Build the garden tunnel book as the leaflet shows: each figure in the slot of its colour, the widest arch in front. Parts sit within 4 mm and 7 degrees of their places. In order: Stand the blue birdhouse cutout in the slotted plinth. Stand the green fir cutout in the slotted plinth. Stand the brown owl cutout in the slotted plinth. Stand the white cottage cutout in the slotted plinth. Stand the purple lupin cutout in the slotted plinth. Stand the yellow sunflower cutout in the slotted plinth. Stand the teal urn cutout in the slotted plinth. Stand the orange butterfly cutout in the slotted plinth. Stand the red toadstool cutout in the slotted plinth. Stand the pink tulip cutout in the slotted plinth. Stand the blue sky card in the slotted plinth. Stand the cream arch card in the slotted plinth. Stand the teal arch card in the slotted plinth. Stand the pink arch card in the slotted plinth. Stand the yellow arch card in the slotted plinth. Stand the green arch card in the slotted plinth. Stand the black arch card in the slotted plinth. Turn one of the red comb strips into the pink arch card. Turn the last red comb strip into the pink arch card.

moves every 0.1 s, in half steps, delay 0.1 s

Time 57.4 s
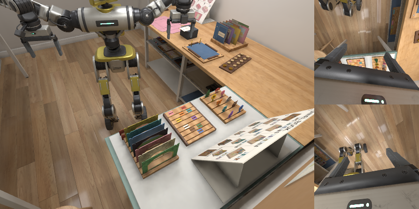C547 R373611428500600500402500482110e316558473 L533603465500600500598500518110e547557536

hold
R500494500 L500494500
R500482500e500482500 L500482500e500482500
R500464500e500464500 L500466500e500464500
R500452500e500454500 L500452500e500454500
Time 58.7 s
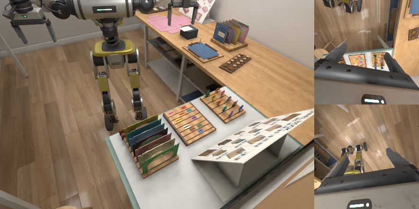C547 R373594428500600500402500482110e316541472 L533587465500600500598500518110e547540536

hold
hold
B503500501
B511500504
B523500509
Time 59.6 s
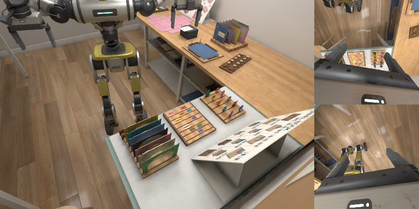C547 R381594409500600500403500478110e323541447 L539586454500600500597500522110e549540523

B565502526
B566502527
B565501527
L500500502 B562501526
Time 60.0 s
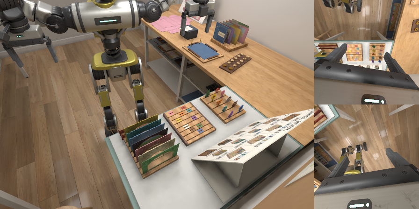C547 R395594378500600500405500470110e335541411 L549586435500600500595500530110e554540505

B557501523
B549501520
B540501516
L498498502 B529501512
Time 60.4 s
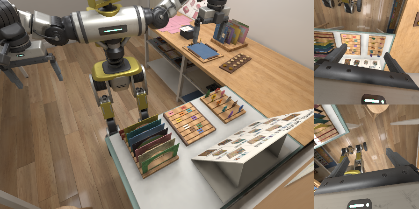C547 R409594353500600500407500464110e346541384 L559587421500600500593500536110e559540491

B517500507
hold
hold
L498500502
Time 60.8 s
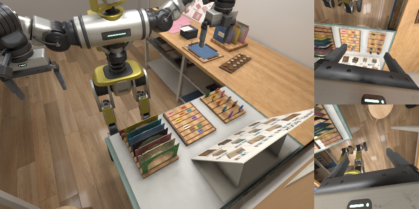C547 R413594347500600500407500462110e348541379 L562586417500600500593500538110e560540489

hold
hold
hold
hold
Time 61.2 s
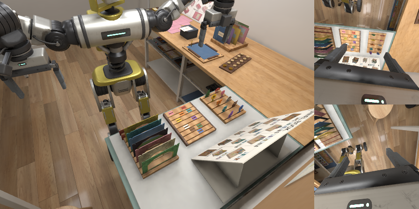C547 R413594347500600500407500462110e348541379 L562587417500600500593500538110e560540489

hold
L504500500
L510502499496502502500
L520506498493506505500
L530508497491510505500e509524509
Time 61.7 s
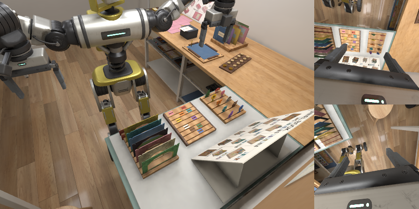C547 R413594347500600500407500462110e348541379 L563587417500600499593501537110e561541489

L540512495489512505500e509526511
L548516495487514506500e513536511
L554524494485518506500e519548508
L558532493485522506500e521554506
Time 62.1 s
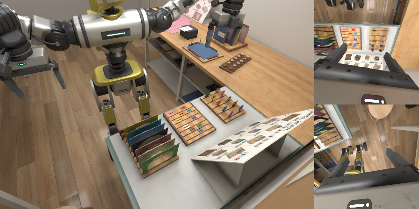C547 R413594347500600500407500462110e348541379 L571589416495599491595508529110e563548491

L561540491485524506500e524558499
L563550489486528504500e525558493
L560560483488532501500e526558485
L556568480488536499500e526558479
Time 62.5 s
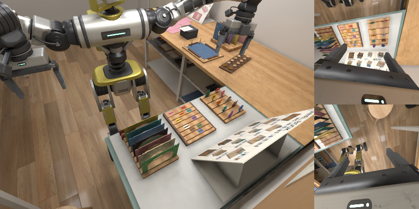C547 R413594347500600500407500462110e348541379 L585599413487597481599515507110e570563490

L553572474490540497500e527558471
L549574470493544495500e526552465
L543574467495546491500e527544455
L538572465499548488500
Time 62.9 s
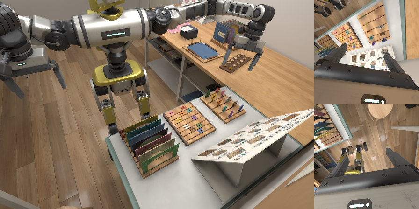C547 R413594347500600500407500462110e348541379 L595613409482596479597514480110e574572485

L534566466501548488500
L532560466502548486500e518524448
Re500494500 L532550466504546483500e514510448
L531540470506544483500e514502450
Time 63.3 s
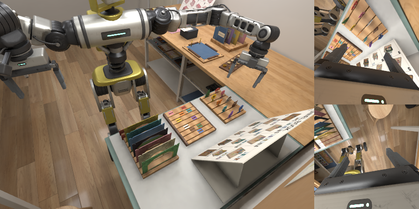C547 R413594347500600500407500462110e348540379 L603628400484598486582505443110e579580471

Re500500502 L533530472508546481500e510498449
L532524476510540483500e509496455
L528516483508532485500e506496463
Re500498502 L523508487507528487500e503492470
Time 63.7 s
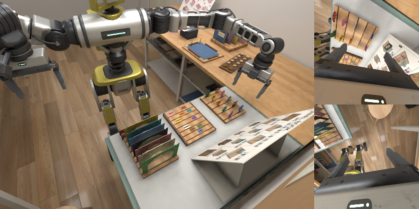C547 R413594347500600500407500462110e348540379 L609634395492600494564500423110e581579463

L519504492507522489500e503494477
L515502494505514493500e504496483
L508502497504508496500e503498490
L504500498e500498498
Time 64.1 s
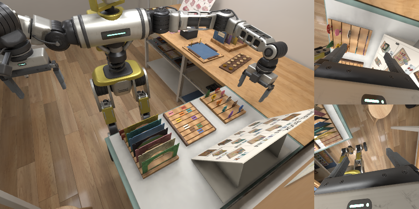C547 R413594347500600500407500462110e348540379 L614635393499600500550500413110e582578457

hold
hold
hold
L498516502500500500460
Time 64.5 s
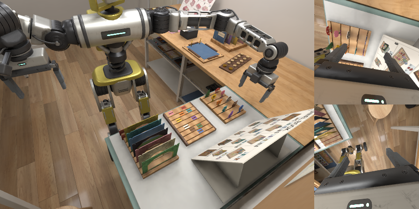C547 R413594347500600500407500462110e348540379 L614635393500600500549500413110e582578457

L498536502500500500460
L498560502500498502460
L500574500500498502460
L500564500500500500460
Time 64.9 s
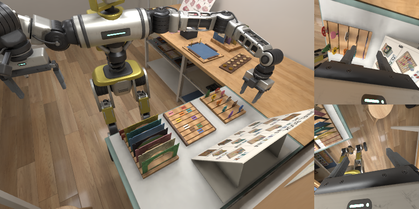C547 R413594347500600500407500462110e348540379 L614647393499600500550501413032e581581456

L500542500500500498486
L500520500
L500508500
hold
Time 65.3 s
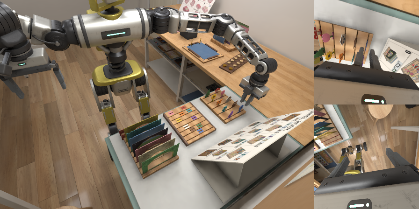C547 R413594347500600500407500462110e348540379 L614653393500600500550500413018e581582455

hold
L500500500
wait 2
L500510498
L498520498
L498534498
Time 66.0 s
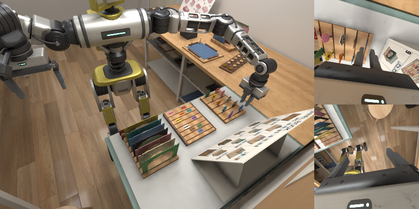C547 R413594347500600500407500462110e348540379 L614654393500600500550500413018e581582455

L500542498
L500536500498502500500
L500522500
L500510500
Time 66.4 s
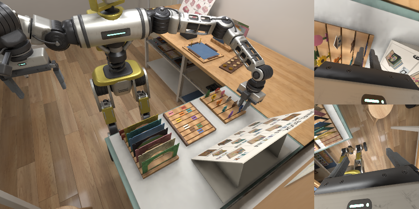C547 R413594347500600500407500462110e348540379 L613661392500600500549500413018e581585453

hold
L500502500
L500500500500500500482
L500500500
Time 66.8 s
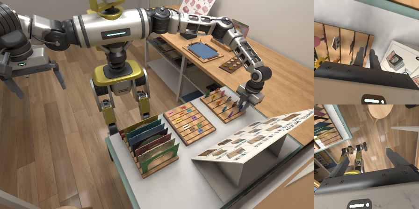C547 R413594347500600500407500462110e348540379 L613663392500600499549499413018e581585453

hold
hold
L500498500
L500484500
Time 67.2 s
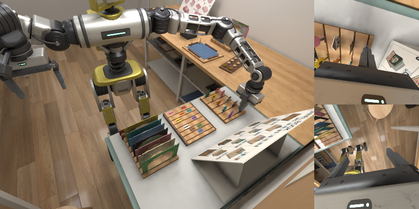C547 R413594347500600500407500462110e348540379 L613663392500600499549499413001e581585453

L498466500
L494440497e503478510
L483420490e502472514
L459420478
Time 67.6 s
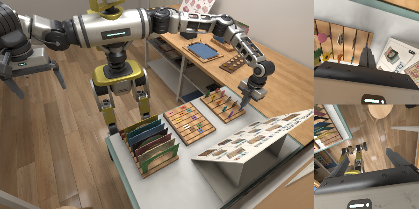C547 R413594347500600500407500462110e348540379 L612651391500600499549499413001e582581456

L436436467
L419464457
L410490452502500502500
L408510450
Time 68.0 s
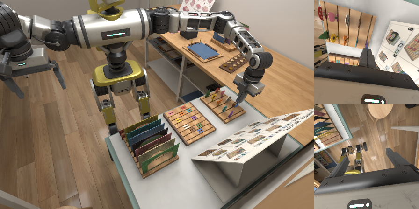C547 R413594347500600500407500462110e348540379 L596642383500600500549500413001e582579454

L410518452
L410522452e499500456
L408526452
L408526452
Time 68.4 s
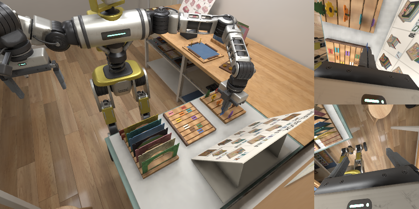C547 R413594347500600500407500462110e348541379 L576646373500600500549500413001e581580444

L412530454
L421534457
L431538463
L457534477
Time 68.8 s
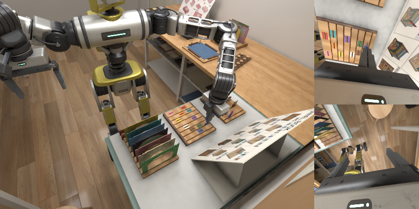C547 R413594347500600500407500462110e348541379 L559654364500600500549500413001e578584432

L483528492
L496518498
L500510500
hold
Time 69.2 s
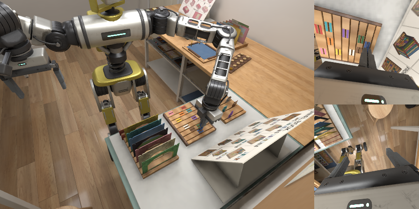C547 R413594347500600500407500462110e348541379 L556658363500600500549500413001e578586429

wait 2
L500500500
hold
L500502498
L500506498
L500508498
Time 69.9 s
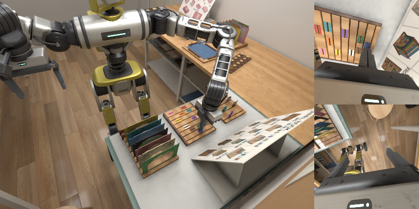C547 R413594347500600500407500462110e348541379 L556659362499600500549500413001e577586429

L500510500
L500510500
L500510500
L500508500
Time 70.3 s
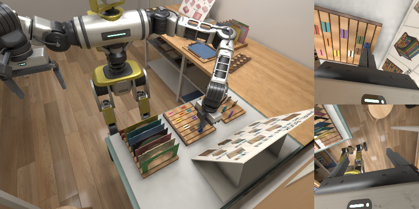C547 R413594347500600500407500462110e348541379 L556661362499600500549500413001e577587429

L500508500
L500510500
L500510500
hold
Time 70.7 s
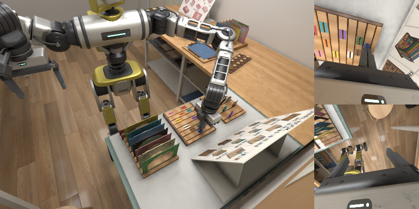C547 R413594347500600500407500462110e348541379 L556662362499600500549500413001e577588429

hold
L500500500500500500513
hold
hold
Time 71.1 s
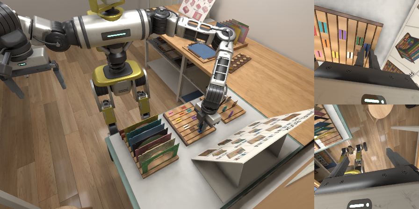C547 R413594347500600500407500462110e348541379 L556663362500600500549500413014e577588429

hold
L500498500
L500484500
L500466500e502482504
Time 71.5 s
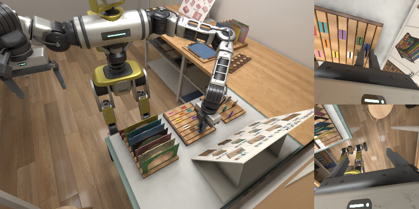C547 R413594347500600500407500462110e348541379 L556661362499600500549500413014e577587429

Re498502496 L500448500e505472507
L503438506
L509448527
L518462550
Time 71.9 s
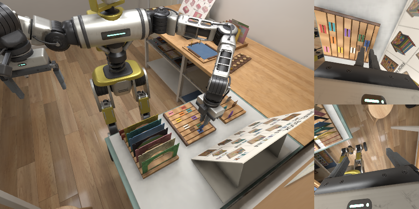C547 R413594347500600500407500462110e348541379 L557650364500600500549500413014e579582432

L525482576
L530494591
L533500599
L533502599500500500504
